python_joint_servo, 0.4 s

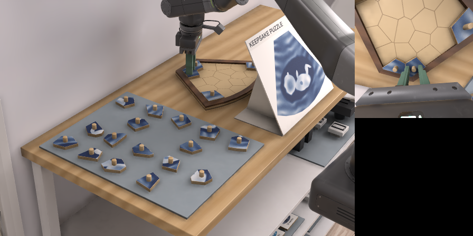R joints 8 72 40 0 68 -36, 753 -166 31, 0 0 -100, -46 89 0, 23. Torso joints 456. Base. Camera -273 1090 874, 55 -64 -53, -76 -65 1
arm.servo_j([0.142, 1.253, 0.704, -0.002, 1.182, -0.623])
arm.gripper.move(0.023)
torso.move(0.456)
base.move(0.000, 0.000, 0.000)

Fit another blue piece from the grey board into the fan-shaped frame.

arm.servo_j([0.128, 1.192, 0.767, -0.002, 1.180, -0.592])
arm.gripper.move(0.037)
